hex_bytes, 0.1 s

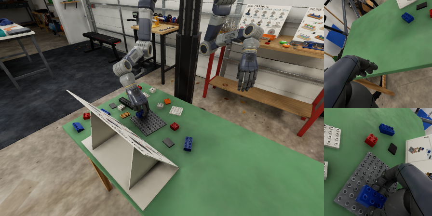R -115 521 612, -2 100 4, 64 5 -76, 26, tips 15 25 124, 24 66 125, 6 66 125, -10 43 56, -22 42 51. L 382 398 680, 0 100 0, 27 0 96, 96, tips 15 12 123, 21 -106 124, 4 -106 125, -13 -107 122, -28 -104 102. Base. Camera 563, -1 63 77, 100 2 0

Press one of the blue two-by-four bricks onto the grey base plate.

8007F982E806807833E2E800800800800800800800800800800800800800800800800800800800800800000800800800800800800800800800800800800800800800800800800
